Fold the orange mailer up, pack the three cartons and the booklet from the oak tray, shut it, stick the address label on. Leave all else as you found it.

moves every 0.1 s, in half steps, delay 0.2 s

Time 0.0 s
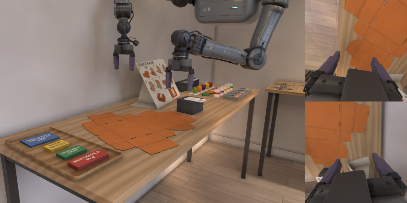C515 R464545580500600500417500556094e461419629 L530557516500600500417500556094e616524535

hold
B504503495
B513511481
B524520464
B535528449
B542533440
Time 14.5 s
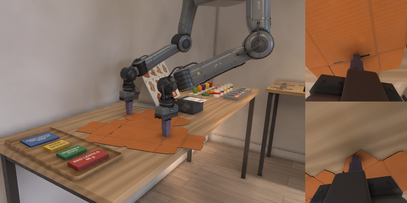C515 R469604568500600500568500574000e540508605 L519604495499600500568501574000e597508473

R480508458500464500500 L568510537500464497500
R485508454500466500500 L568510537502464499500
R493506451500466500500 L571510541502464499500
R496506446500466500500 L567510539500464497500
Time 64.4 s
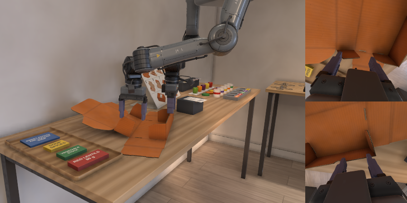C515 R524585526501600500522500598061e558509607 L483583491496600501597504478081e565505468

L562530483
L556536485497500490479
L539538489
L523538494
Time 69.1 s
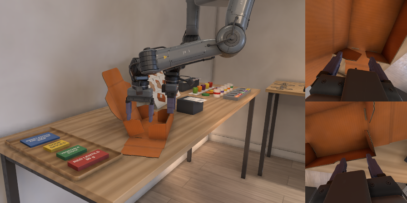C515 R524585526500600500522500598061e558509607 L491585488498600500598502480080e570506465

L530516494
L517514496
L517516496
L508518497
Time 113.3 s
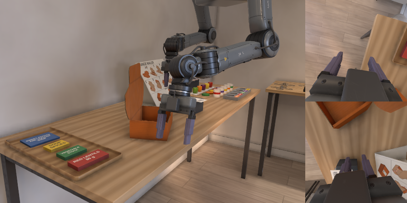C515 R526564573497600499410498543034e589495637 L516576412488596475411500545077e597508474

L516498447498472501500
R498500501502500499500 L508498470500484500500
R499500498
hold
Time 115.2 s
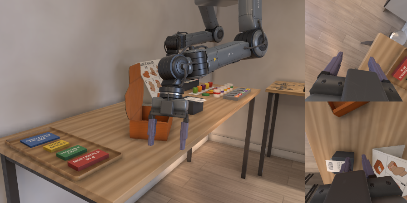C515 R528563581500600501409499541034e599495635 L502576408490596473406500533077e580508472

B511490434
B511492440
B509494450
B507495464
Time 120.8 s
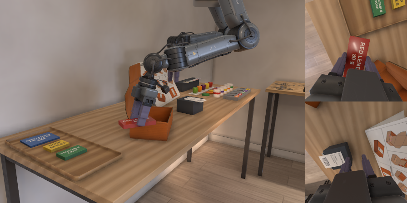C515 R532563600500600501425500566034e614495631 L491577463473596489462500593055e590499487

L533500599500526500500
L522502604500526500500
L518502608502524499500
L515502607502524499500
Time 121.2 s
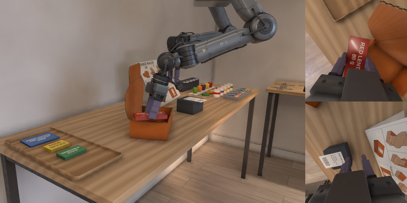C515 R532563600500600501425500566034e614495631 L499577484471596494482501598055e600492483

L515502607500526500500
L516502606500526500500
L516502606500526500500
L516510602500526500500
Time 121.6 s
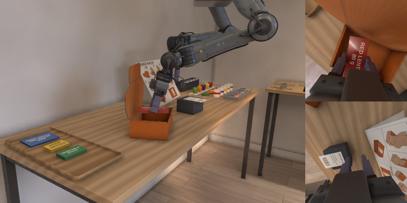C515 R532563600500600501425500566034e614495631 L503578508471596500501500600055e597493478

L513520591502524499500
L506542564502514499500
L500564534
L498570511
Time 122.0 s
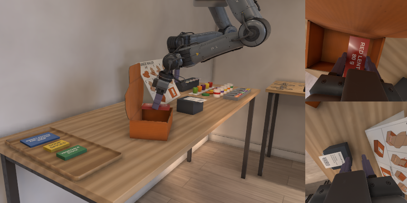C515 R532563600500600501425499566034e614495631 L505583527472596505517500599055e591497480

L497564502
L497550500
L497538500
L499532498
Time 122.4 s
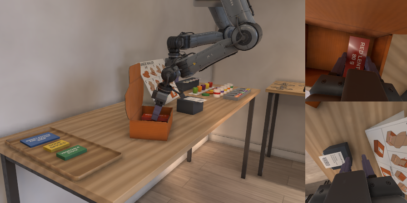C515 R532563600500600501425499566034e614495631 L505597529472596505517500599055e587500485

L500524500500500500514
L502512499
L500504500
hold
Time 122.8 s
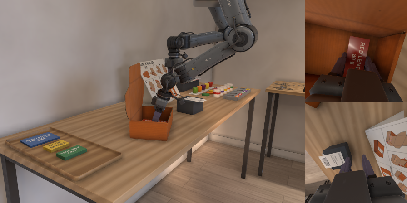C515 R532563600500600501425499566034e614495631 L505602528472596505517500599055e585501487

hold
L500500500
hold
hold
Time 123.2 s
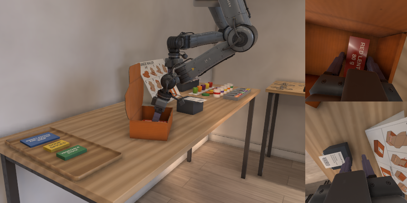C515 R532563600500600501425500566034e614495631 L505602528472596505517500599069e585501487

L500474500
L500444500
L502420499
L499410496500500500504
L496416473500496500500
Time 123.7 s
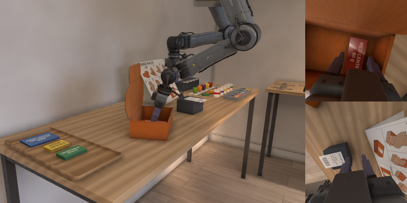C515 R532563600500600501425500566034e614495631 L505591528472596505517500598069e589499484

L491432450498490501500
L488460420498484501500
L485488400500482500500
L484500391500480500500
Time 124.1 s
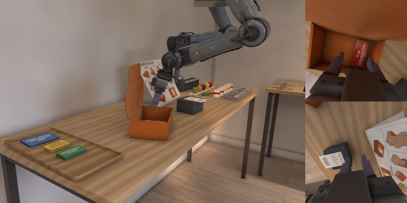C515 R532563600500600501425500566034e614495631 L503577518471596503510500599073e594495478

L482500392500478500500
L482498395500478500500
L485500393500480500500
L485500393500480500500
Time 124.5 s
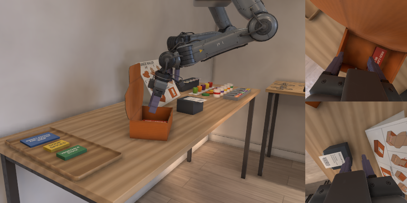C515 R532563600500600501425500566034e614495631 L499577491471596498493500600073e599492481

L485500393500480500500
L485500393500480500500
L485500393498478501500
L484500394498478501500
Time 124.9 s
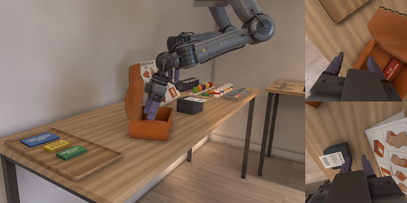C515 R532563600500600501425500566034e614495631 L497577471472596494479500598073e596495486

L482500395500480500500
L476498397500478500500
L463498406500476500500
L438500436500474500500
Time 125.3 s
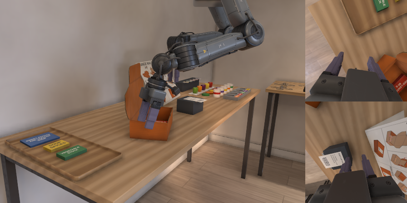C515 R532563600500600501425500566034e614495631 L492577448473596489463500593073e586501485

L412500472499472498500
L401502506499474498500
L399502527498478501500
L402502535498478501500
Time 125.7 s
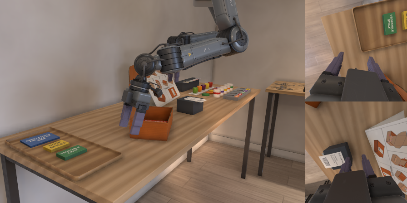C515 R532563600500600501425499566034e614495631 L475577440476596484446500584073e569506481

L403500537500478500500
L405500535500480500500
L413500532500482500500
L424500527500484500500
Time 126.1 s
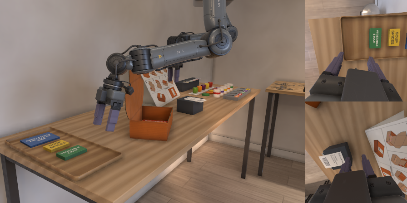C515 R532563600500600501425499566034e614495631 L454578448479596480433500574073e552507476

L434502525500488500500
L446502521498490501500
L457500516500492500500
L477500509500496500500
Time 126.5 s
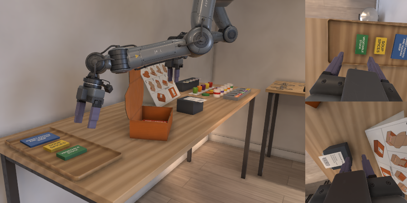C515 R532563600500600501425499566034e614495631 L439578453481596478425500566073e537506476

hold
hold
hold
L494520495500498500500
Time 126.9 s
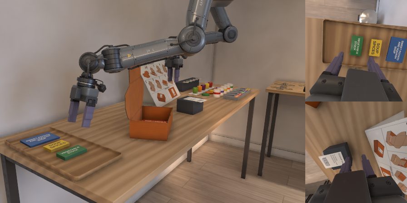C515 R532563600500600501425500566034e614495631 L436578454481596477424501565073e534505476

L489542488500496500500
L486554483500496500500
L484558484500496500500
L485556486500496500500
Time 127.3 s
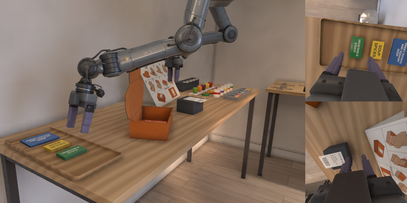C515 R532563600500600501425500566034e614495631 L434586452482596477423501563073e529504476

L488550486501496502500
L492542489
L494534492
L494528495
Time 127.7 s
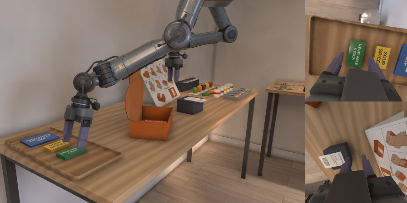C515 R532563600500600501425499566034e614495631 L431597449482596477421500561073e519501477

L495522493
L498512497
hold
hold
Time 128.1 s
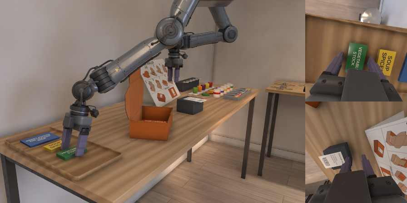C515 R532563600500600501425499566034e614495631 L430602448482596477421500561073e514499477

L502500499500500500474
hold
L500500500
hold
hold
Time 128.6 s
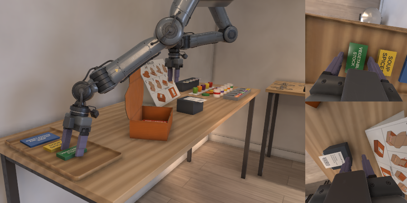C515 R532563600500600501425500566034e614495631 L430602448482596477421500561073e514499477

hold
hold
hold
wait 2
L500496500
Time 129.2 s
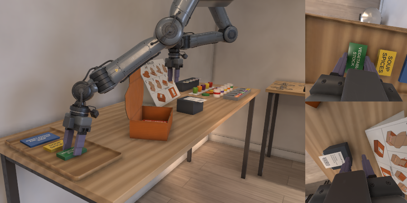C515 R532563600500600501425500566034e614495631 L430602448482596477421500561050e514499477

L500476500
L500454500e538514488
L500444500
L499446498
L500466500
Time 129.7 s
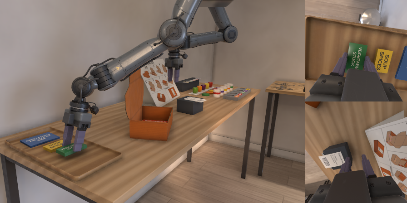C515 R532563600500600501425500566034e614495631 L430593448482596477421500561050e521501475

hold
hold
hold
L507476500499508498500
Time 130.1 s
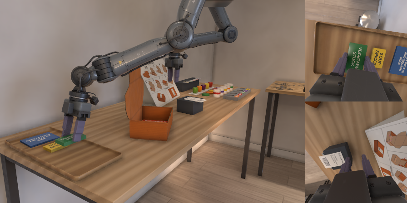C515 R532563600500600501425500566034e614495631 L430589448482596477421500561050e523502475

L520454498500514500500
L551454493500518500500
L580468492500520500500
L596482491500522500500
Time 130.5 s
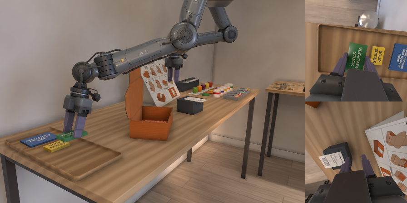C515 R532563600500600501425500566034e614495631 L436581447480596478427500568050e533504473

L601492490500522500500
L602494489500520500500
L605496489500520500500
L603496490500520500500e592492516
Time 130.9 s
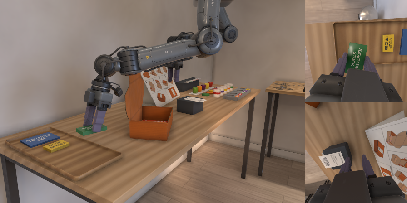C515 R532563600500600501425500566034e614495631 L455579445477595481437500578050e556506475

L603496493502520499500e586486515
L602494499502522499500e584482521
L600496513500524500500
L584498543499524498500
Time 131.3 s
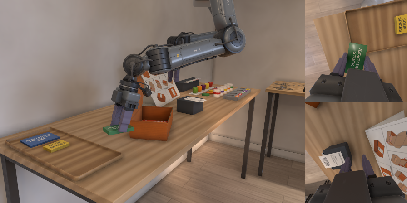C515 R532563600500600501425500566034e614495631 L478577443474596486450500587050e576504480

L564498570499526498500
L540500592500524500500
L525502600501522502500
L516502606500520500500
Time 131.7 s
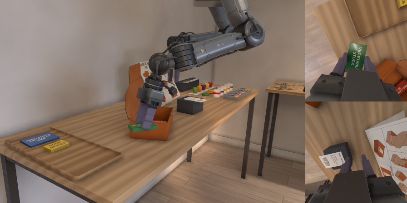C515 R532563600500600501425500566034e614495631 L494577455473596490468501595050e592497483

L515502604500520500500
L515502604502522499500
L516502606502522499500
L516502606500520500500
